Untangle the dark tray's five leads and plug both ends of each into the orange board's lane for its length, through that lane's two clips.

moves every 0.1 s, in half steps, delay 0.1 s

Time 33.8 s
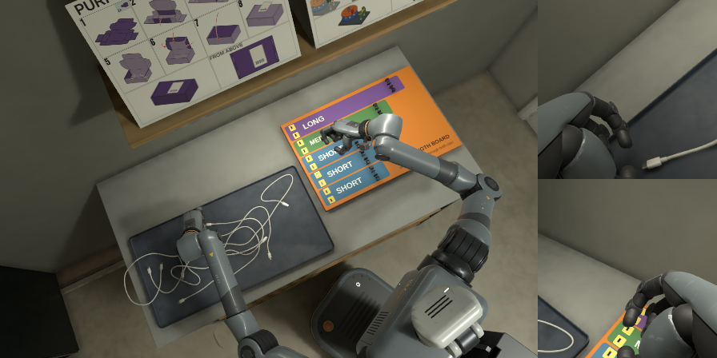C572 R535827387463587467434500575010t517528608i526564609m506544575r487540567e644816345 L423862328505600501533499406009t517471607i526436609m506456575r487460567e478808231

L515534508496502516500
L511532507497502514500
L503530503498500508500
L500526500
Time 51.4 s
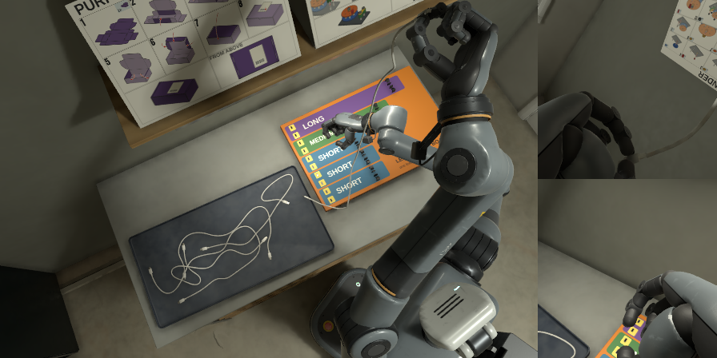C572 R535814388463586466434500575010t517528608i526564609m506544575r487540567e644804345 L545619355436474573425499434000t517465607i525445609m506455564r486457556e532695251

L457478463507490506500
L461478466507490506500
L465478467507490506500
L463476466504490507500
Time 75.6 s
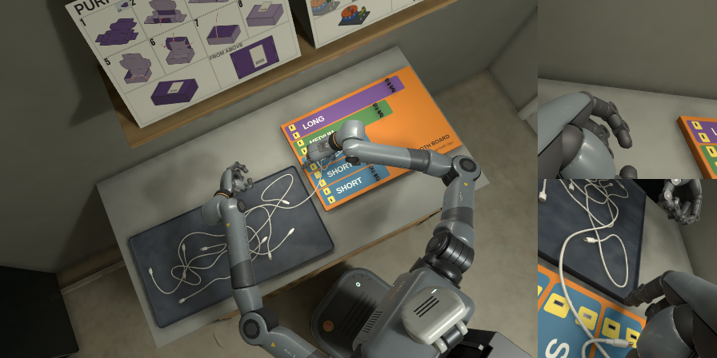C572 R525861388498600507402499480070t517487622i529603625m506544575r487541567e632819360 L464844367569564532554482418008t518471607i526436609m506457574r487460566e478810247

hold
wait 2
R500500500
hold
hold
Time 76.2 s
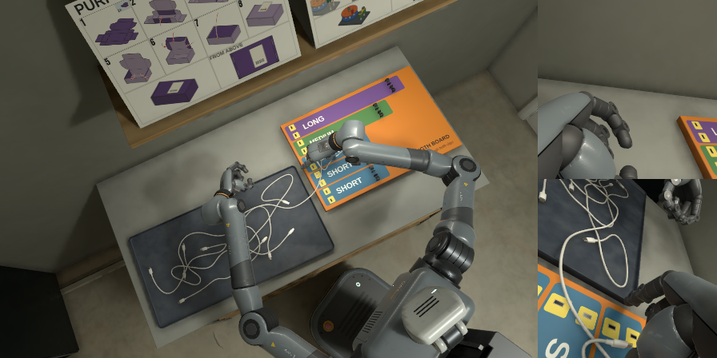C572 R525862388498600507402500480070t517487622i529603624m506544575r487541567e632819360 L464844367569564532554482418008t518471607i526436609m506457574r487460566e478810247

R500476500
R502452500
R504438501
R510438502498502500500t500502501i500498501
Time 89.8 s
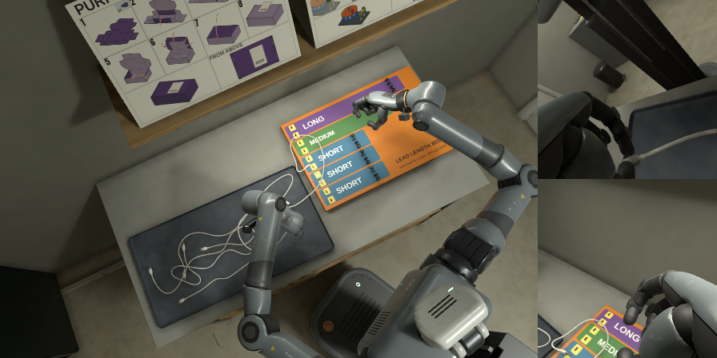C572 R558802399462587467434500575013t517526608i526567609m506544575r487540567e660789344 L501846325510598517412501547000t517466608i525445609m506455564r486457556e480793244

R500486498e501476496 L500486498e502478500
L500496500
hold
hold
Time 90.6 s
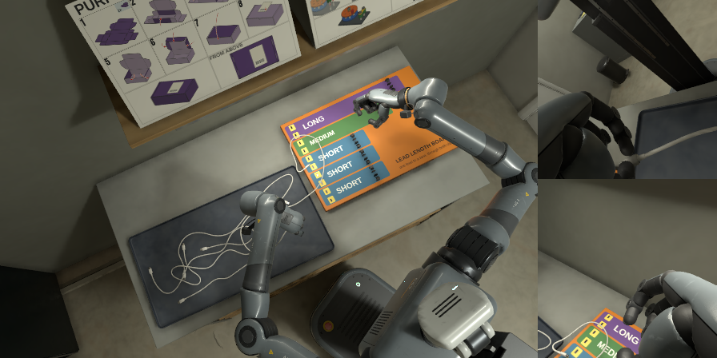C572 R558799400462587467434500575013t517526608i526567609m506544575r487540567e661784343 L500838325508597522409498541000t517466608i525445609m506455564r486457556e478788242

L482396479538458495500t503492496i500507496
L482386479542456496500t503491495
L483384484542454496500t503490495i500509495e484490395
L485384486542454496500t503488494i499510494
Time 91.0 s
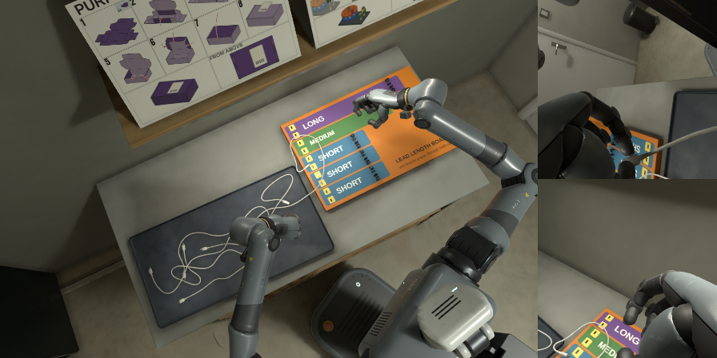C572 R558799399462587467434500575013t517526608i526567609m506544575r487540567e661784343 L496814321499586551401493510000t517466608i525445609m506455564r486457556e471788220

L489384487544454496500t503487493i499511493
L494384490542456498500
L501380494539460501500
L510376502535466508500
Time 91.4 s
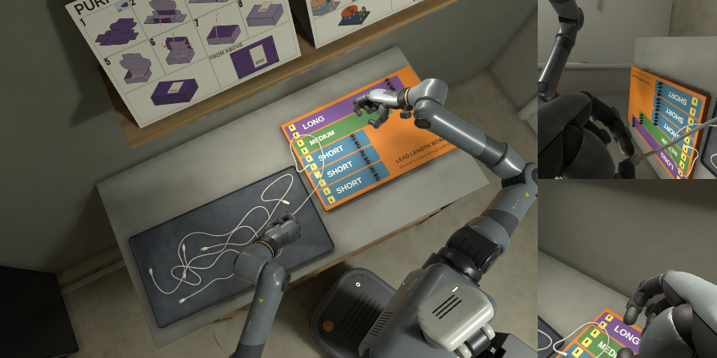C572 R558799399462587467434500575013t517526608i526567609m506544575r487540567e661784343 L493791320482570569403496478000t517465608i525445609m506455563r486457556e470786201

L517372508529470515500
L522370511527472517500
L526372512526474519500
L528372513526474519500
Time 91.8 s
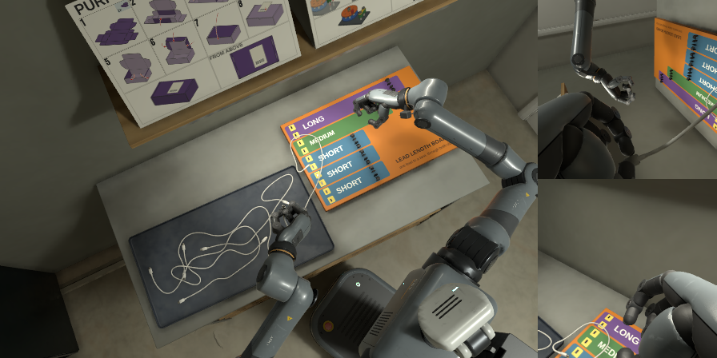C572 R558799399462587467434500575013t517526608i526567609m506544575r487540567e661784343 L497759321456547576412495452000t517465608i525445609m506455563r486457556e468778201

L530372513526474519500
L527372515526474519500
L527372515527472517500
L529374515527472517500
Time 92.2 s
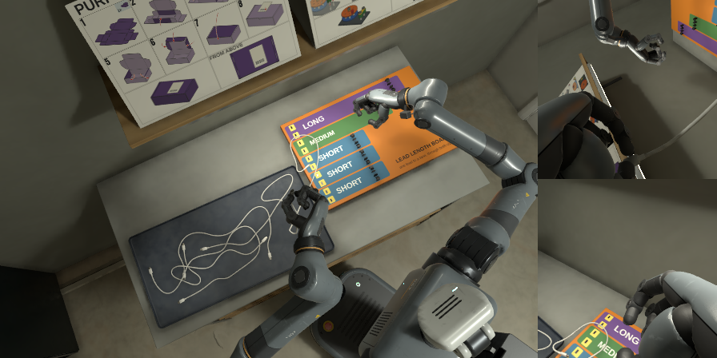C572 R558799399462587467434500575013t517526608i526567609m506544575r487540567e661784343 L502730324436525572425495435000t517465608i525445609m506455563r486457556e466765216

L529374517524474518500
L531376518521480517500
L533378518517486514500
L532380520513492513500
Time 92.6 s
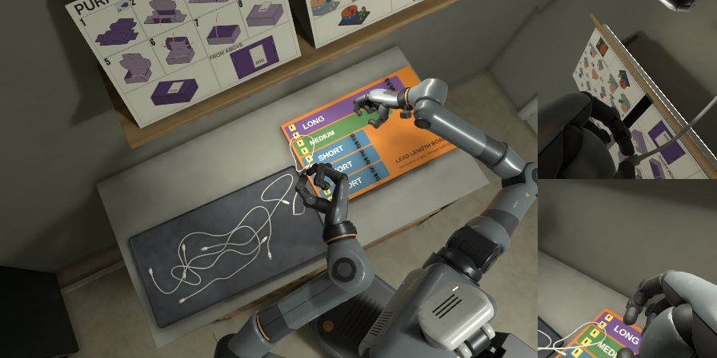C572 R558799399462587467434500575013t517526608i526567609m506544575r487540567e661784343 L508702327422505562438499422000t517465608i525445609m506455563r486457556e470746231

L534384520511496513500
L536384523509498512500
L536384523509498512500
L536384523509498512500
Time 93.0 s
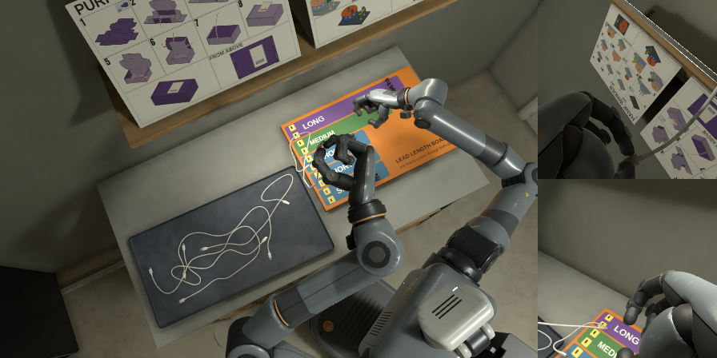C572 R558799399462587467434500575013t517526608i526567609m506544575r487540567e661784343 L516675332420493559441500419000t517465608i525445609m506455563r486457556e480728241

L536384523509498512500
L534390522509500512500
L528398519509500512500
L519412515509500512500
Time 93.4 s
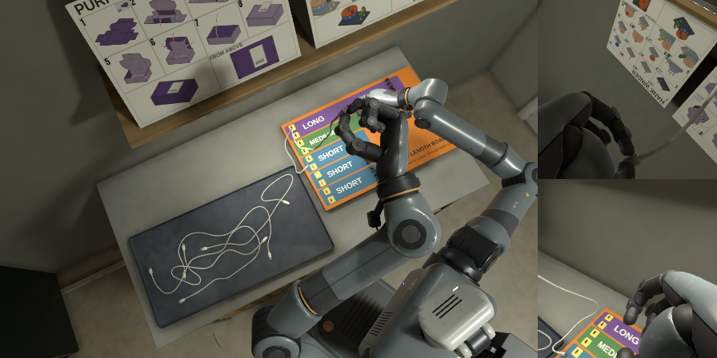C572 R558799399462587467434500575013t517526608i526567609m506544575r487540567e661784343 L523650337420482557442500418000t517465608i525445609m506455563r486457556e494714247

L514428511508502510500
L508438510506504508500
L504440507506506508500
L504440507508506510500
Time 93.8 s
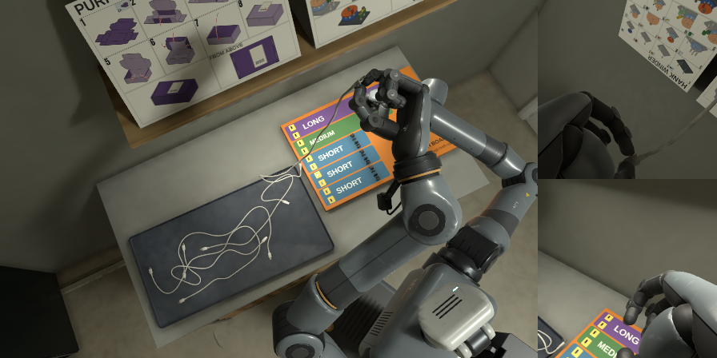C572 R558799399462587467434500575013t517526608i526567609m506544575r487540567e661784343 L526634340422474557441500419000t517465608i525445609m506455563r486457556e504706249

L503440507508506510500
L498440501508506510500
L493440496508504510500
L486442489506500510500t503489494i499509494
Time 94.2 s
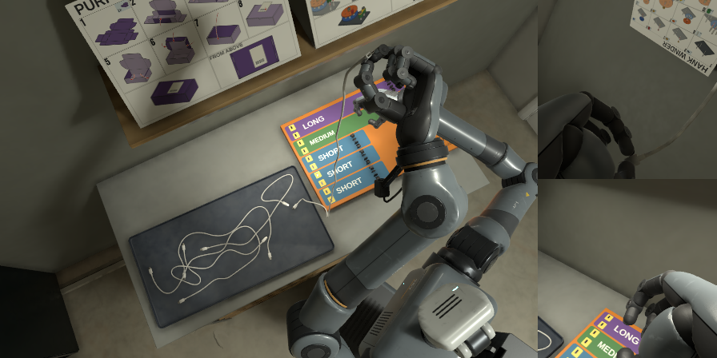C572 R558799399462587467434500575013t517526608i526567609m506544575r487540567e661784343 L527620341426466558438500422000t517465608i525445609m506455563r486457556e511702250

L481448483506496508500t503490495i499508495
L478452478505494505500t503494496i500505497
L475456476505492505500
L472460471504492507500
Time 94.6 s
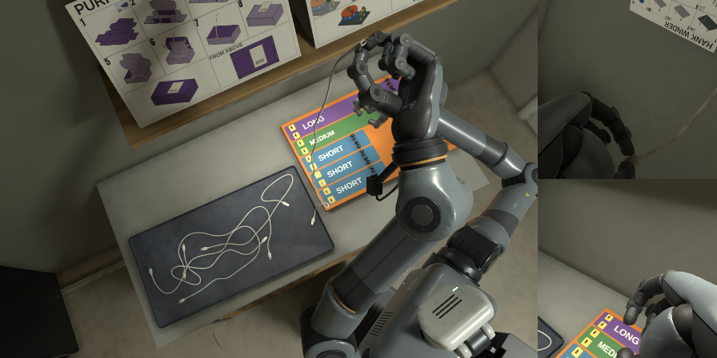C572 R558799399462587467434500575013t517526608i526567609m506544575r487540567e661784343 L522609337426460555440500420000t517465608i525445609m506455563r486457556e517699248

L467464467504492507500t502494497
L462470468503492505500
L462476470503492505500
L462480470503492505500
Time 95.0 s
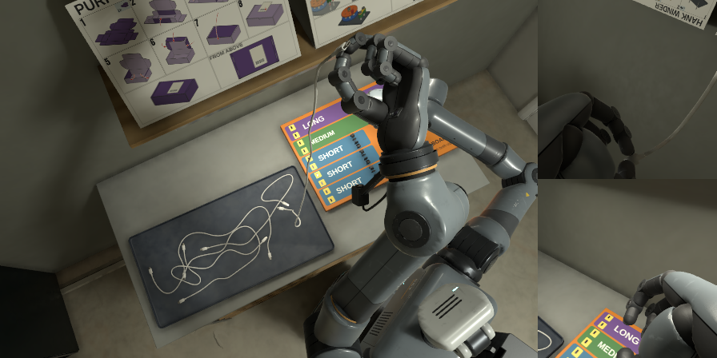C572 R558799399462587467434500575013t517526608i526567609m506544575r487540567e661784343 L515602330425455549446500416000t518465607i525444609m506455563r486457556e519696246

L461486472503492503500
L461492472503494503500
L461494472501494502500
L461494474501494502500
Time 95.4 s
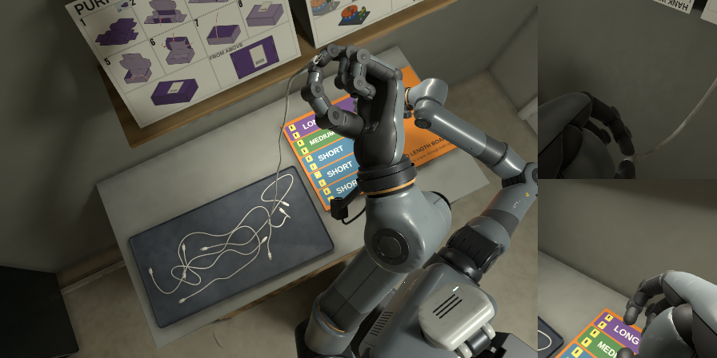C572 R558799399462587467434500575013t517526608i526567609m506544575r487540567e661784343 L506599324424452544450500413000t518465607i525444609m506455563r486457556e515696243

L466494478501494502500
L480496487501496502500
hold
hold
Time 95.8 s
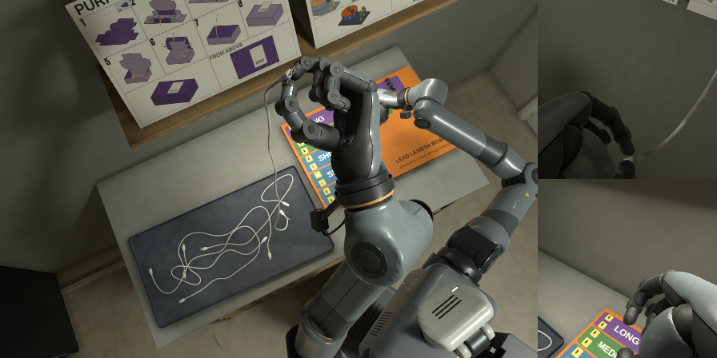C572 R558799399462587467434500575013t517526608i526567609m506544575r487540567e661784343 L500598320423451541453500412000t518465607i525444609m506455563r486457556e511697241

hold
L502500499
hold
hold
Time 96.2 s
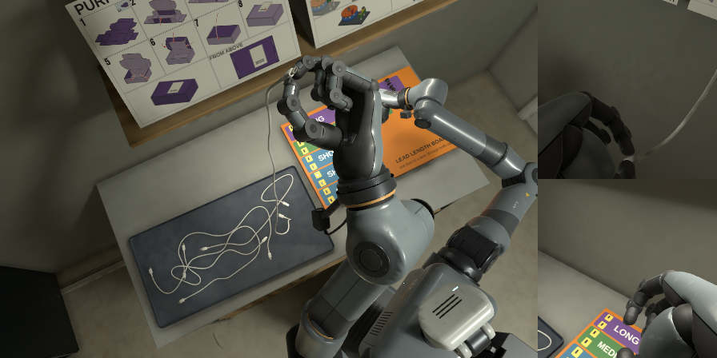C572 R558799399462587467434500575013t517526608i526567609m506544575r487540567e661784343 L501598320423451541453500412000t518465607i525444609m506455563r486457556e511697241

hold
hold
hold
hold
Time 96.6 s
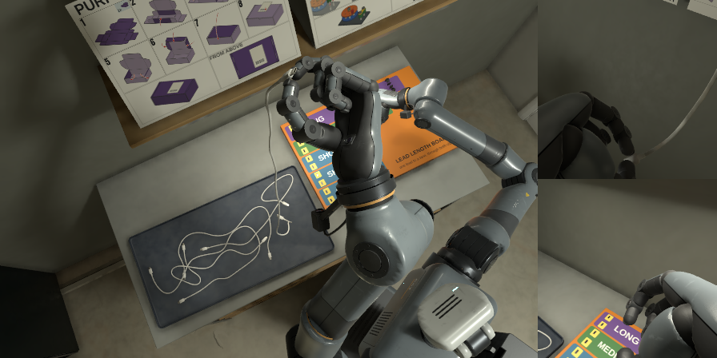C572 R558799399462587467434500575013t517526608i526567609m506544575r487540567e661784343 L501598320423451541453500412000t518465607i525444609m506455563r486457556e511697241

hold
hold
hold
hold
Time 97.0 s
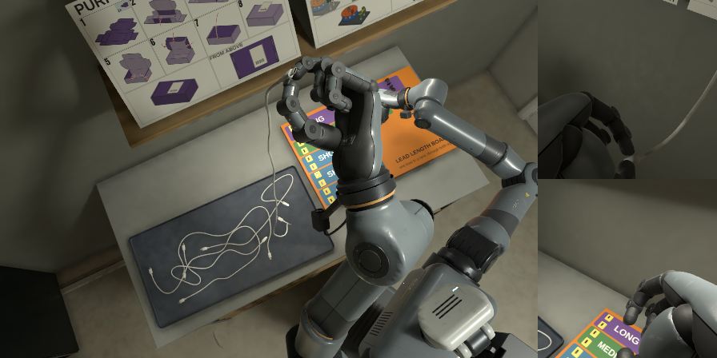C572 R558799399462587467434500575013t517526608i526567609m506544575r487540567e661784343 L501598320423451541453500412000t518465607i525444609m506455563r486457556e511697241

hold
hold
hold
hold
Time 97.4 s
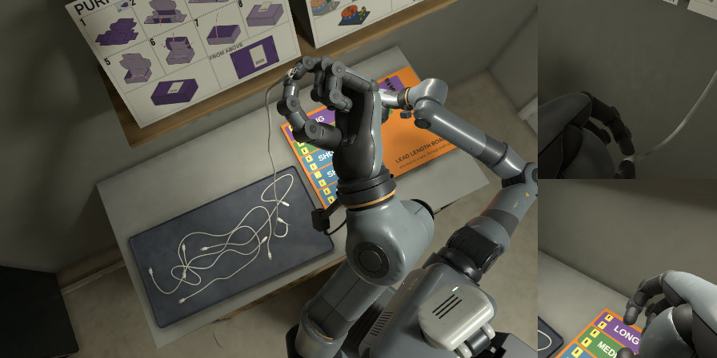C572 R558799399462587467434500575013t517526608i526567609m506544575r487540567e661784343 L501598320423451541453500412000t518465607i525444609m506455563r486457556e511697241

hold
hold
hold
hold
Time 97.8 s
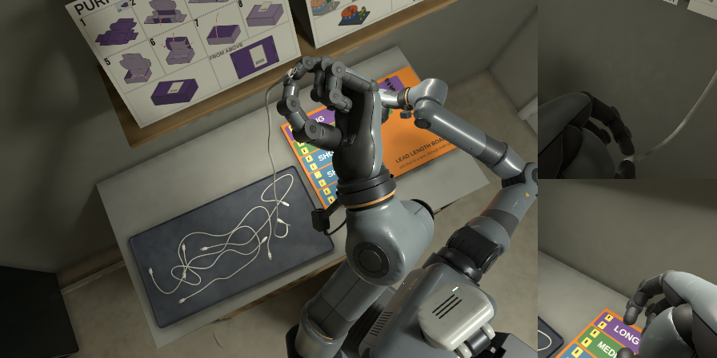C572 R558799399462587467434500575013t517526608i526567609m506544575r487540567e661784343 L501598320423451541453500412000t518465607i525444609m506455563r486457556e511697241

hold
hold
hold
L511518496497500495500e488502489
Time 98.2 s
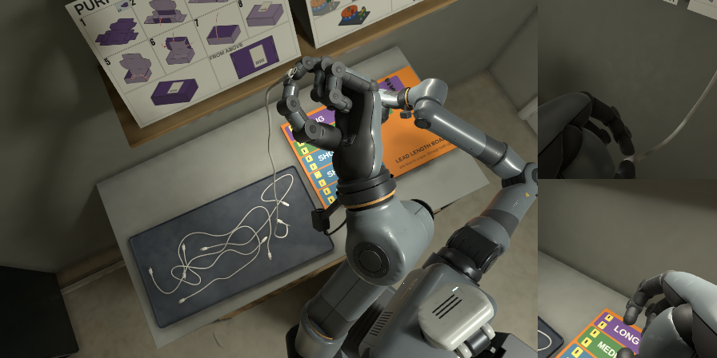C572 R558799399462587467434500575013t517526608i526567609m506544575r487540567e661784343 L501598320423451541453500412000t518465607i525444609m506455563r486457556e511697241

L522536493496500493500e477506484
L525542490494500490500t502495498i500506496e474510488
L523544491495500488500t502493498i499507495
L519544490495500488500t502492497i499508494
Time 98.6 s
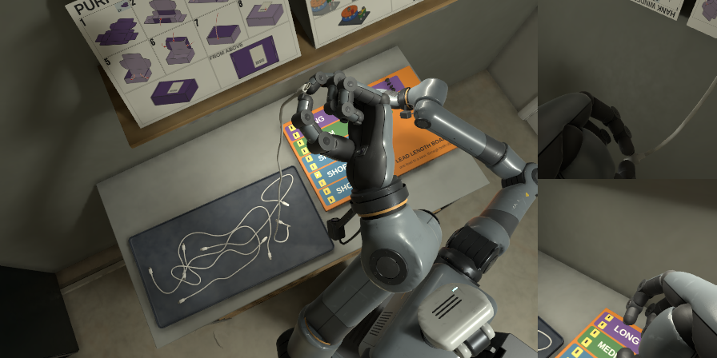C572 R558799399462587467434500575013t517526608i526567609m506544575r487540567e661784343 L505605319421456542453500412000t518466608i525445609m506455563r486457556e507698239

L512550491495500488500t502491496i499509494
L499558485495498488500t503489495i499510495
L483566484495496488500t503487494i499510495
L474570481495496488500t503486493
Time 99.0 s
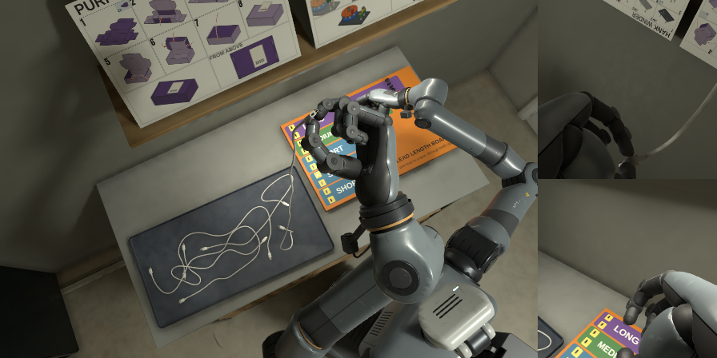C572 R558799399462587467434500575013t517526608i526567609m506544575r487540567e661784343 L507618316417465543454500411000t517467609i525446608m506455563r486457556e500702237

L472570481493496488500
L471570483493496488500
L473568483495496488500
L466570486495496488500e461534472
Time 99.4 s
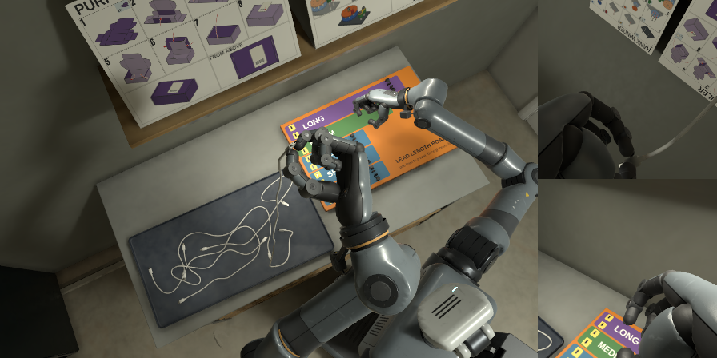C572 R558799399462587467434500575013t517526608i526567609m506544575r487540567e661784343 L501634312413474542456500410000t517466609i525446608m506455563r486457556e490709233

L456572485495496488500
L444576487495496488500
L431582486495496488500
L427584489495496488500
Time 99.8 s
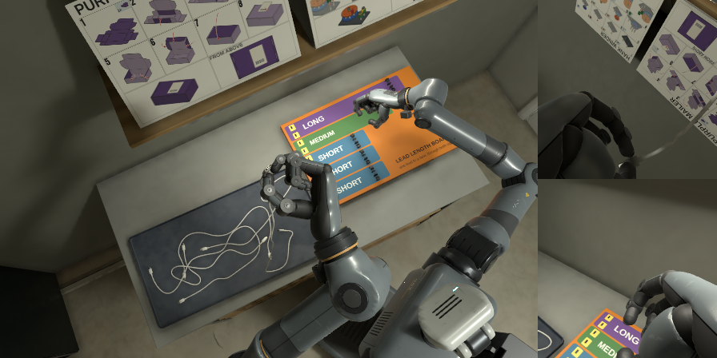C572 R558799399462587467434500575013t517526608i526567609m506544575r487540567e661784343 L490651309410482541459500409000t517466609i525446608m506455563r486457556e481718226

L427584489495496486500
L427582489495496486500
L426582491493496488500t504486491
L430584494493496488500
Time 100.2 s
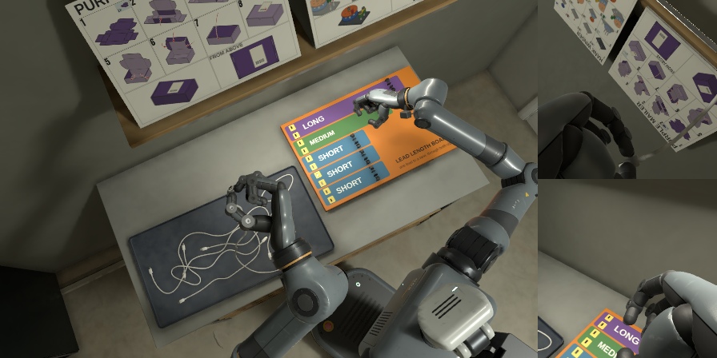C572 R558799399462587467434500575013t517526608i526567609m506544575r487540567e661784343 L474669307408492539461501408000t517466609i525446608m506455563r486457556e472732217

L431588496495494486500t503487492i499507496
L432592502495496485500t503489493i499506497
L434600509494496482500i500505498
L438604518492496482500t503492495i500502500
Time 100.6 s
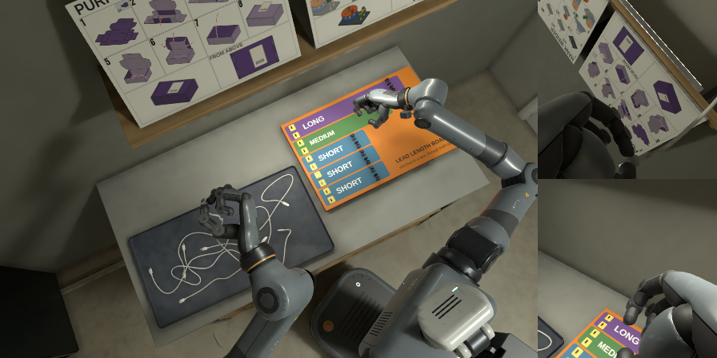C572 R558799399462587467434500575013t517526608i526567609m506544575r487540567e661784343 L458690307407503536464500407000t517466609i525446608m506455563r486457556e468744209

L441608525492496480500i500503499
L444612528491496477500e496542491
L447612531491498477500t502494497e497542495
R500500500 L453612532492498480500e500540502
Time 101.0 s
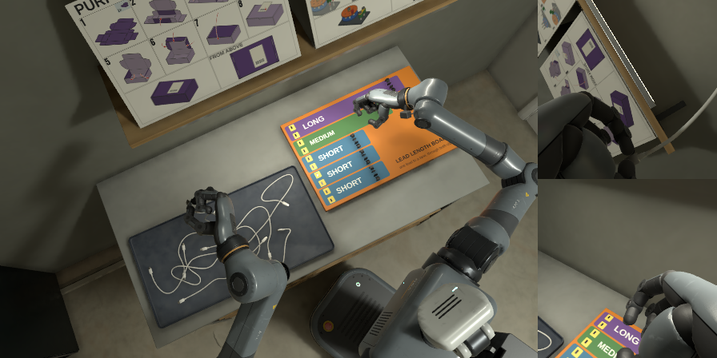C572 R558799399462587467434500575013t517526608i526567609m506544575r487540567e661784343 L445715312408520532467500406000t518465607i525444610m506455563r486457556e466755206

L463612536493496478500
L478604540493490468500
L492596543494486457500
L508588545494482449500i500507496
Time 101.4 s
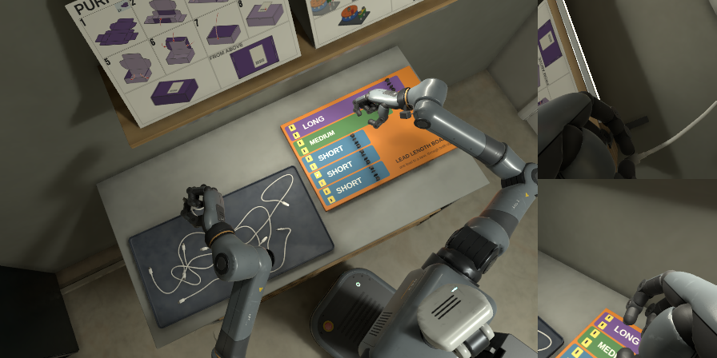C572 R558798399462587467434499575013t517526608i526567609m506544575r487540567e661784343 L438739320413542526472502404000t518465607i525444610m506455563r486457556e466764209

L518586547495478443500i500506496
L523584549495478443500t502493497i500507495
L527586550493478443500t502494497i500506496
L528586548493478443500
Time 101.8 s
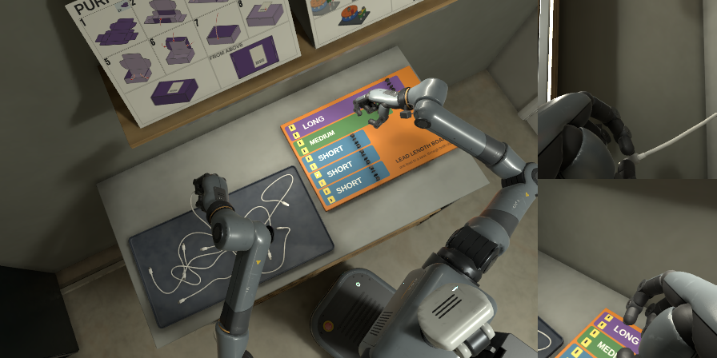C572 R558799399462587467434500575013t517526608i526567609m506544575r487540567e661784343 L443760330435575511489506401000t518465608i525444610m506455563r486457556e467768222

L530584548495478443500
L532584547495478443500
L536582546497478444500t502493497i500507496
L543580543501478451500t502494497i500506496
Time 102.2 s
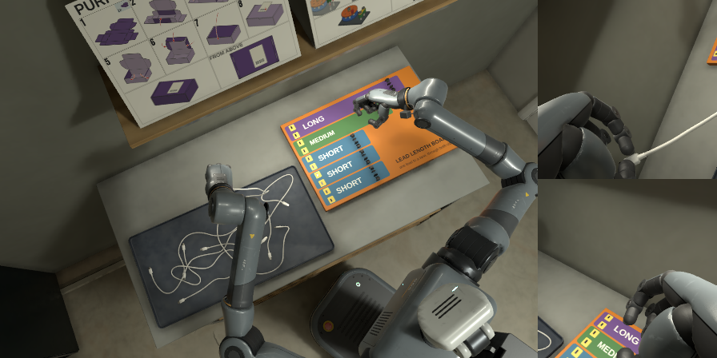C572 R558799399462587467434500575013t517526608i526567609m506544575r487540567e661784343 L451780341473596499508501400000t518465608i525444610m506455563r486457556e471772236

L550576541506478458500t502493497i500507496
L555572538509478463500t502494497i500506496
R499502498 L559570537511478463500t502493497i500507496
R486520490 L562570535511478463500t502494497i500506496
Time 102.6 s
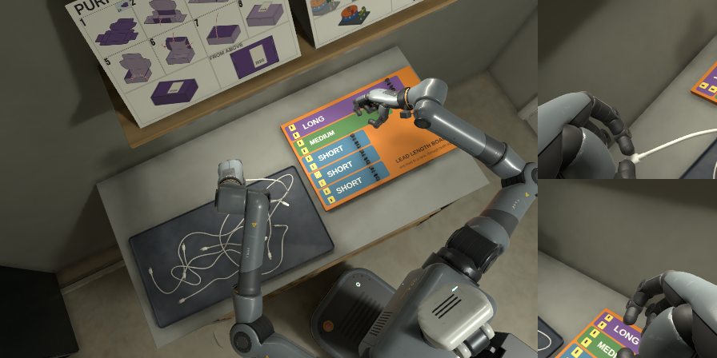C572 R558799399462587467434500575013t517526608i526567609m506544575r487540567e661784343 L462795349501600500523500403000t518465608i525444610m506455563r486457556e476782243

R469542484 L563570536509478463500
R452562476 L563568536509480463500
R443574472 L563570536510478465500e532550503
R441578470 L564570534508478465500
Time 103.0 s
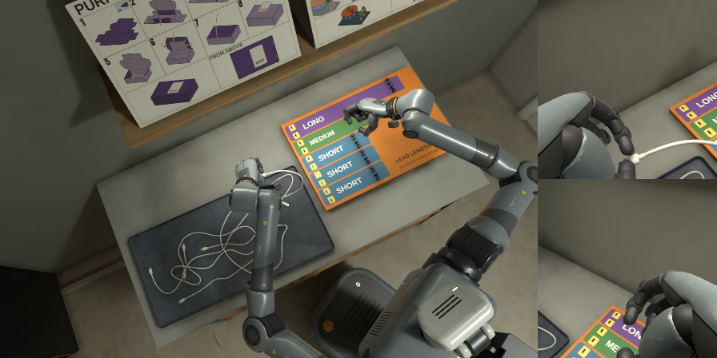C572 R550809395462587467434500575013t517526608i526567609m506544575r487540567e659785344 L479812358532594511541497409000t518465608i525444609m506455563r486457556e483794245

R440578467 L564570534509478463500
R435566470505494503500 L564570534511478463500e535546500
R432550474510486509500 L562566531510480467500e518528494
R433528478519472517500 L550554524506484473500e505512495
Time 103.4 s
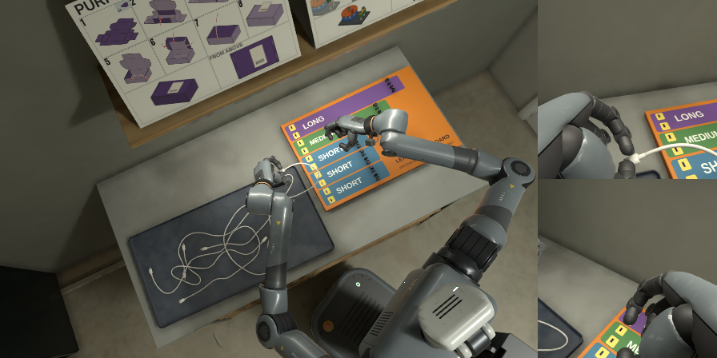C572 R536825389463587468431497573013t517526608i526567609m506544575r487540567e654788348 L494827366553582524554490416000t518465608i525444609m506455563r486457556e491804245

R439510481527460523500 L535538518505488479500t502493497i500508496e502506499
R440496484533456526500 L519520509t502491496i499509495e502504499
R438492485533454526500 L506506501500498498500t502494497i500506496e500502498
R438490485533454526500
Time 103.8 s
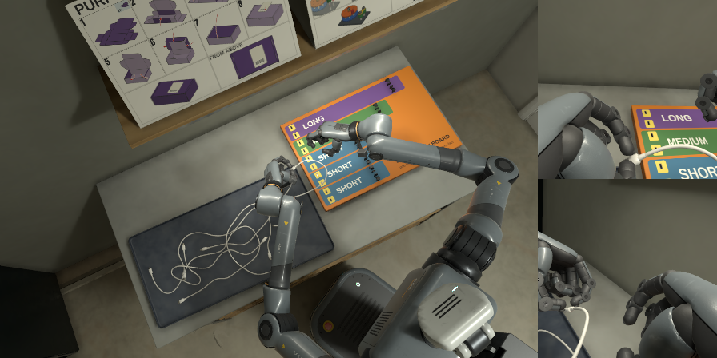C572 R522827386457587474416472547013t517526608i526567609m506544575r487540567e647794351 L501834370561574530558485420000t518465608i525445609m506455563r486457556e492806245

R437490487533454526500
R437490487533456524500
R443490489530458521500
R467494492517474514500
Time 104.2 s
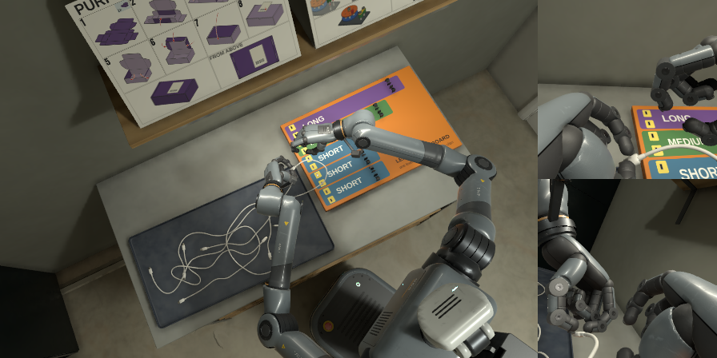C572 R508825383450584479414450507013t517526608i526567609m506544575r487540567e635800354 L501834370560574530558485420000t518466608i525445609m506455563r486457556e492806245

R490498498507492506500
hold
R502498499500500500500
hold
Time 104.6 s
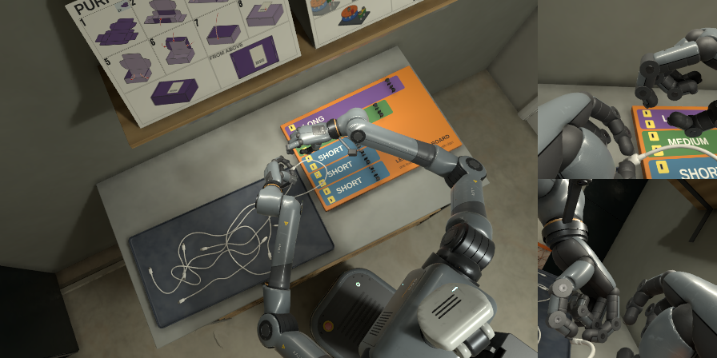C572 R505825383447583480416446498013t517526608i526567609m506544575r487540567e629803354 L501834370560574530558485420000t518466608i525445609m506455563r486457556e492806245

L500500500
R492500498503496503500
R482498496511486507500
R481496495510484509500
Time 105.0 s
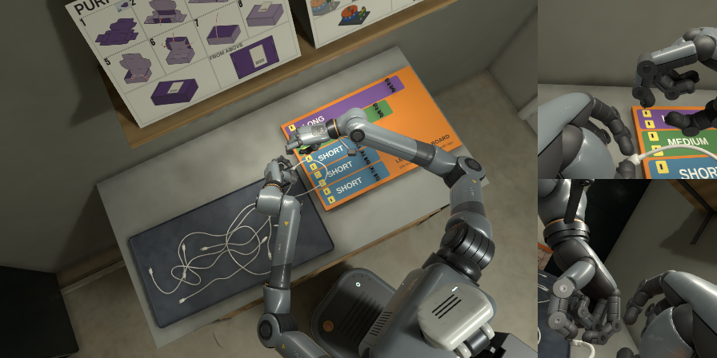C572 R504825382447582480417445495013t517526608i526567609m506544575r487540567e628803354 L501834370560574530558485420000t518466608i525445609m506455563r486457556e492806245

hold
R496500499
hold
hold
